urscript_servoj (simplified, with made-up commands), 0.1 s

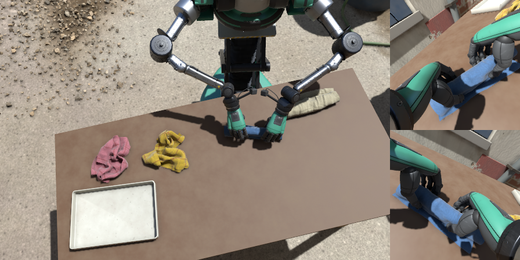R joints 91 40 -105 105 34 -47 92, 553 -38 825, 8 26 -96, 99 7 10, 34, tips 16 19 125, 21 69 125, 4 66 126, -13 62 122, -28 62 109. L joints 70 42 -78 99 47 -47 52, 565 53 824, 1 -25 -97, -96 28 -8, 37, tips 16 -15 125, 21 -68 125, 4 -66 125, -12 -63 122, -27 -62 110. Torso joints 228. Base. Camera 1152 -166 2154, -42 -7 -91, 0 100 -7
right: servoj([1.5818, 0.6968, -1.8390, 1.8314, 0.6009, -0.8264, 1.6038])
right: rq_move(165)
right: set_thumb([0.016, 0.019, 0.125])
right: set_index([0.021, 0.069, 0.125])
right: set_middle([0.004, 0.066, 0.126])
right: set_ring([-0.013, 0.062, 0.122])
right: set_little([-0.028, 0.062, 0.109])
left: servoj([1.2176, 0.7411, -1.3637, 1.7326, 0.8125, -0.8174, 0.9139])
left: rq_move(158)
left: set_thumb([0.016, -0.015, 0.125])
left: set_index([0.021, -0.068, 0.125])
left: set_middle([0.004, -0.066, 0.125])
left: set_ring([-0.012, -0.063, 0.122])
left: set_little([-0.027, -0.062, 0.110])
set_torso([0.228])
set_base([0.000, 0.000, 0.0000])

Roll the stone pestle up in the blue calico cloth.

right: servoj([1.6096, 0.7006, -1.8323, 1.8296, 0.6906, -0.8257, 1.5588])
right: rq_move(204)
right: set_thumb([0.018, 0.048, 0.117])
right: set_index([0.021, 0.054, 0.121])
right: set_middle([0.004, 0.057, 0.123])
right: set_ring([-0.012, 0.060, 0.121])
right: set_little([-0.028, 0.063, 0.109])
left: servoj([1.2458, 0.7351, -1.3571, 1.7282, 0.8694, -0.8581, 0.8881])
left: rq_move(197)
left: set_thumb([0.017, -0.046, 0.118])
left: set_index([0.021, -0.053, 0.121])
left: set_middle([0.004, -0.057, 0.122])
left: set_ring([-0.012, -0.059, 0.121])
left: set_little([-0.027, -0.061, 0.110])
